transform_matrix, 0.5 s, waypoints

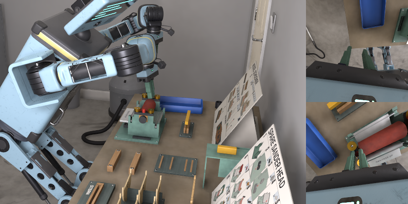R 433 22 126, 21 -5 -98, -26 -96 0, 12. L 389 284 211, 0 0 -100, -30 -95 0, 32. Base. Camera 692 -1559 752, -14 91 -38, 98 17 4
right matrix: 0.942 -0.264 0.208 0.433 -0.259 -0.964 -0.054 0.022 0.215 -0.003 -0.977 0.126; gripper: 0.012
left matrix: 0.953 -0.302 0.003 0.389 -0.302 -0.953 0.000 0.284 0.003 -0.001 -1.000 0.211; gripper: 0.032
base: 0.000 0.000 0.000

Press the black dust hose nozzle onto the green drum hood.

right matrix: 0.942 -0.265 0.208 0.433 -0.259 -0.964 -0.054 0.022 0.215 -0.003 -0.977 0.127; gripper: 0.027
